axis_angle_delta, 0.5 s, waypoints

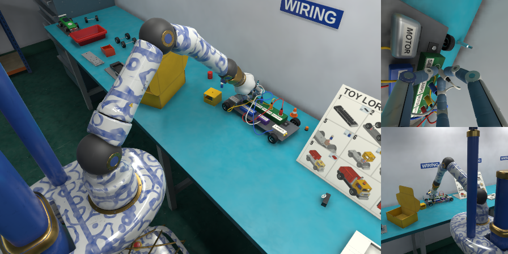R 745 74 81, 67 1 -74, 73 -17 66, 15, tips 0 -23 147, 13 -1 144, -9 -2 140. Base. Camera -21 -530 790, 42 59 -69, 79 -61 -5

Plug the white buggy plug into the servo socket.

position: 0.0 0.0 -1.3; rotation: 0.61 0.18 0.77 0.2; gripper: 1.2; thumb: 0.0 -0.1 0.0; index: -1.9 -0.1 -1.0; middle: 2.0 -0.2 -1.3
base: 0.0 0.0 0.0
